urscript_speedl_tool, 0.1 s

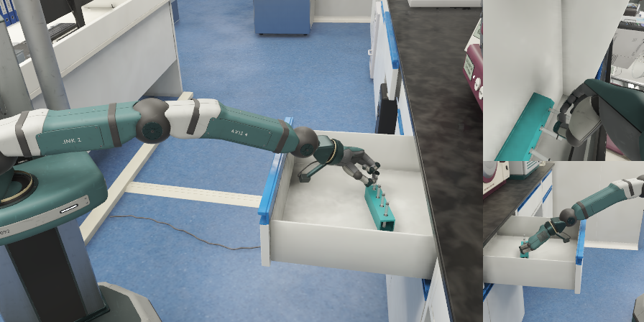R 312 684 944, 71 55 -44, 50 5 86, 0, tips 18 35 106, 19 53 108, 7 43 70. Camera 749, -3 54 84, 100 5 0

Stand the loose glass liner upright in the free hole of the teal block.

speedl(in_tool([0.000, 0.000, 0.000, 0.00, 0.00, 0.00]), a=5)
rq_move(255)
set_thumb([0.000, -0.015, 0.005])
set_index([0.000, 0.015, 0.005])
set_middle([0.000, 0.000, 0.000])
